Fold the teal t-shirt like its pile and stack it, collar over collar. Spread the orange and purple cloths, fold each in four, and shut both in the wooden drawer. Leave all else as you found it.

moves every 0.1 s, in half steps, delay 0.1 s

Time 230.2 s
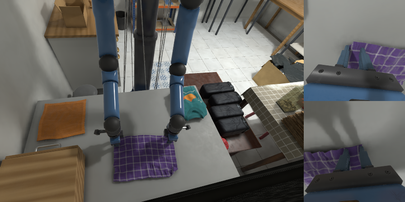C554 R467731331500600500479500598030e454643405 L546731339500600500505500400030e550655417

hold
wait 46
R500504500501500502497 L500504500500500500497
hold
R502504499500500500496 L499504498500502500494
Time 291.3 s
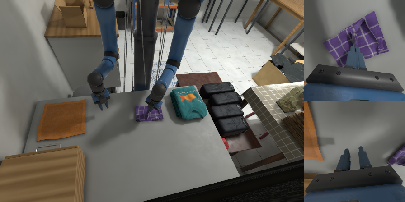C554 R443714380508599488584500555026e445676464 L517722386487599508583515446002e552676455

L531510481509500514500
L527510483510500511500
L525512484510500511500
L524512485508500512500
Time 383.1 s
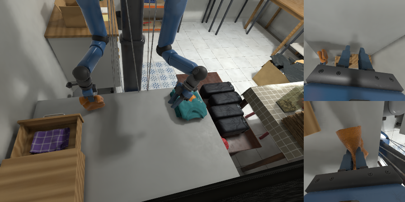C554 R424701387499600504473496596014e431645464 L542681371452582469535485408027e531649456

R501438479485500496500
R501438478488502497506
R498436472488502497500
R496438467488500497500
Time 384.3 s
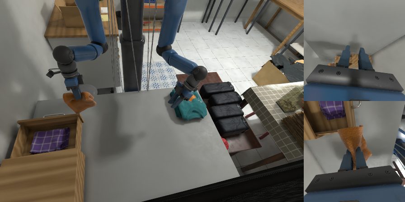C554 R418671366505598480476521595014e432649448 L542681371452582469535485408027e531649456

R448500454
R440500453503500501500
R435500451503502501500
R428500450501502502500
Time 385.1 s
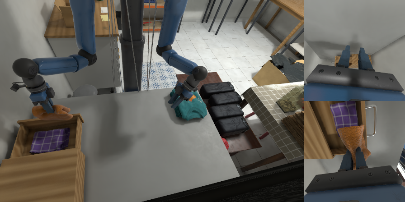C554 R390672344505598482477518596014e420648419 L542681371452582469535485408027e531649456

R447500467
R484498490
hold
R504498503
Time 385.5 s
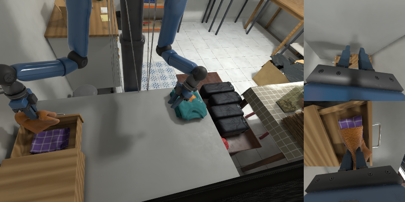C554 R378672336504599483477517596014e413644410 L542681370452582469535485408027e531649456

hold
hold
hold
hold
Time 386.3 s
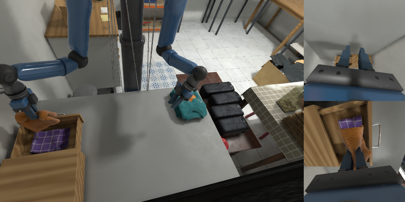C554 R378672337504598483477517596014e413644410 L542681370452582469535485408027e531649456

hold
hold
hold
hold
R503514488
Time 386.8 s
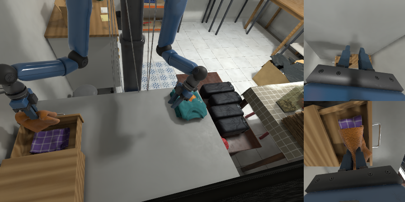C554 R378672337504598483477517596014e413644410 L542681370452582469535485408027e531649456

R504530476
R502538477
R501538484500500500500
R500540496504500500500
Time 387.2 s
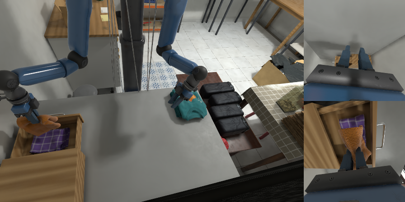C554 R379677333504599483477517596014e413644409 L542681371452582469535485408027e531649456

R498542505507500501500
R496544506508500503500
R498544505508500503500
R502542495511502504500
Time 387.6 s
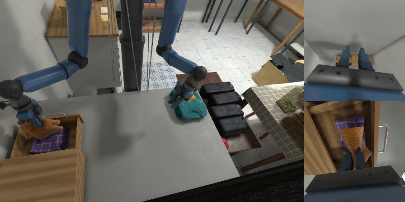C554 R379687333503599488477512597014e414644409 L542681371452582469535485408027e531649456

R505540482512502503500
R506538471514502502500
R508536465512502503500
R508534465511502504500
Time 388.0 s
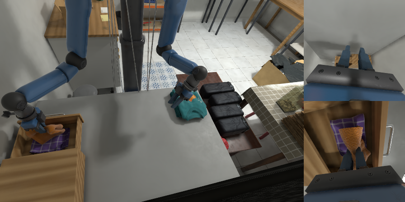C554 R379696329501600497478503597014e413642403 L542681371452582469535485408027e531649456

R507534468511500504506
R508532470510500502500
R507530472508500503500
R506528475507500501500
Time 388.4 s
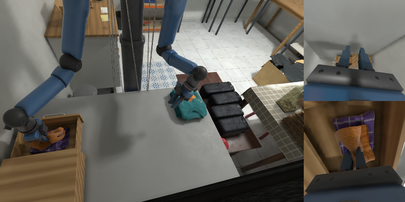C554 R381704322499600505478495598014e411636393 L542681370452582469535485408027e531649456

R506526480505500502500
R505524482505500502500
R504522485
R500512491
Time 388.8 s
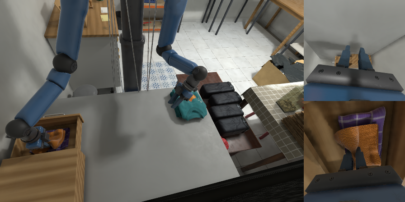C554 R383711317498599510478490597013e410630384 L542681370452582469535485408027e531649456

R499504498
hold
hold
hold
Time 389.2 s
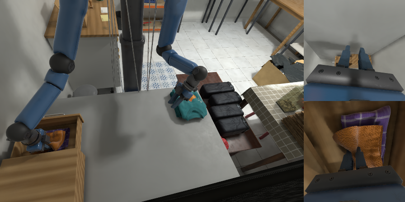C554 R383712316498599510478490597013e409628381 L542681371452582469535485408027e531649456

R502504499497500499521
R501506497493500499500
R501504497490500498500
R501500497490500498500
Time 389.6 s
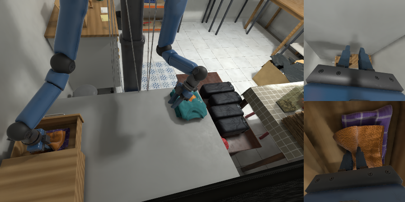C554 R383713315498600507478492597022e409629382 L542681370452582469535485408027e531649456

R501498493490500498500
R501498493490500498500
R500488496490500498500
R501478497490502498500
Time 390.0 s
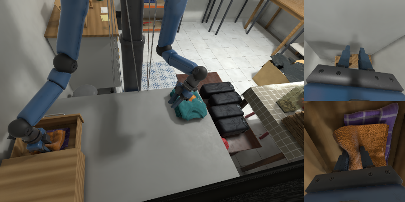C554 R383713314500600500478500598035e410632386 L542681371452582469535485408027e531649456

R501468497490500498500
R501460502490500498497
R498456505490500498496
R499458512489500496500
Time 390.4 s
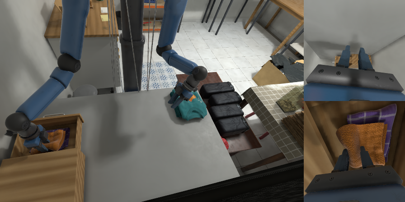C554 R383706314502600492479508597034e411636392 L542681370452582469535485408027e531649456

R498456519491500495500
R495452527492500497500
R491448533490500498500
R494452534490500498500
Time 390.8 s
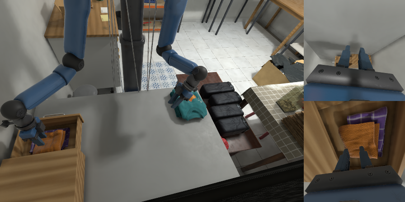C554 R382696318504599485479516597030e412640400 L542681370452582469535485408027e531649456

R496470524
R500490509
hold
hold
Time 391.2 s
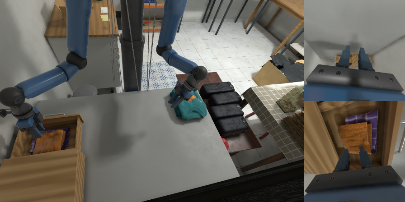C554 R381689323505598480479520596030e414643405 L542681371452582469535485408027e531649456

hold
R495500531495500498500
R490498564492500497500
R490500578490500498500
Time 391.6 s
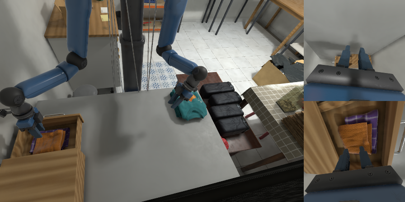C554 R381689325505598479479521595030e414644408 L542681370452582469535486408027e531649456

R491500575490500498500
R489502571493500499500
R489504567493500499500
R490510564490500498500
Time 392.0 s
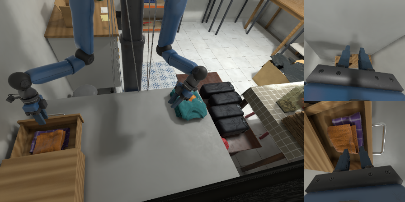C554 R378689342507596472480528594030e419648422 L542681371452582469535485408027e531649456

R491518566488500497500
R491524561488500497500
R491530553488500497500
R494536538488500497500
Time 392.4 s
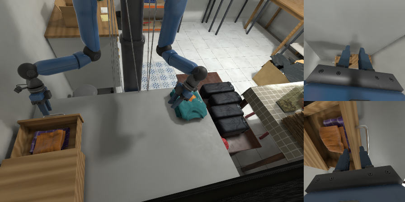C554 R376693356509593464480537591030e426650434 L542681370452582469535485408027e531649456

R495540527488500497500
R497542517488500497500
R498542510488500497500
R500538504490500498500
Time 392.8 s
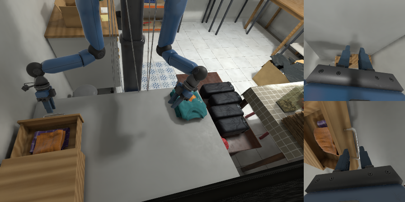C554 R375701362511589455481546587030e431650438 L542681371452582469535485408027e531649456

R500530500491500500500
R501526493493500499500
R505526487492500497500
R504522480493500499500
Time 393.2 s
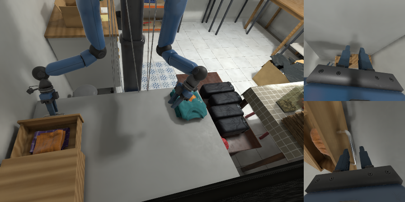C554 R375709362513585449482553583030e432650439 L542681371452582469535485408027e531649456

R505518478493500499500
R504510485
hold
hold
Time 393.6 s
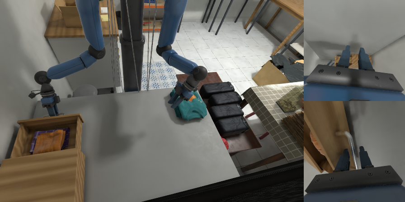C554 R376713358514582445483557580030e431650438 L542681370452582469535485408027e531649456

hold
R500500500
R500500500500500500496
hold
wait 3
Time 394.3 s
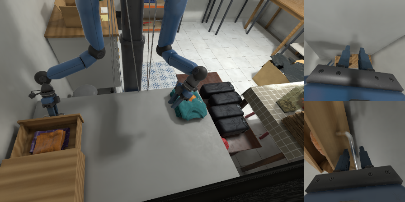C554 R376713358514582445483557580027e431650438 L542681370452582469535485408027e531649456

R500500500500500500496
hold
R500500500500500500496
hold
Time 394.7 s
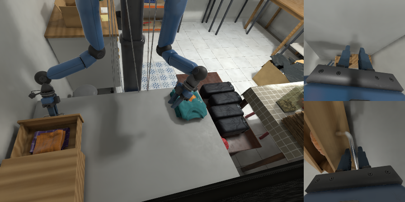C554 R376713358514582445483557580018e431650438 L542681371452582469535485408027e531649456

R500500500500500500496
hold
R500498500500500500496
hold
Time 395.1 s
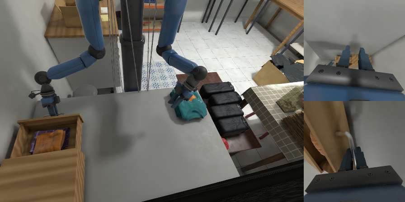C554 R376713358514582445483557580011e431650438 L542681371452582469535485408027e531649456

R501500502500500500497
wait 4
R500500500
R501500497
R501500493
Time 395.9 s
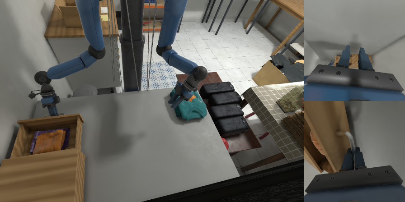C554 R376713358513582445482557580010e431650438 L542681371452582469535485408027e531649456

R502502486
R503502479
R505502473
R504502471
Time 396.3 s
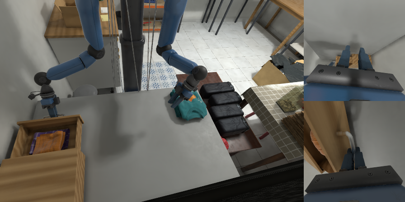C554 R377713356513582445482557580010e430650438 L542681371452582469535485408027e531649456

R505502469
R508502465
R509502458
R510502451
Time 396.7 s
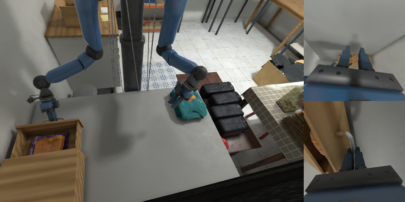C554 R378713349513582445482557580010e428650436 L542681371452582469535485408027e531649456

R510502447
R511502444
R513502443
R511502444
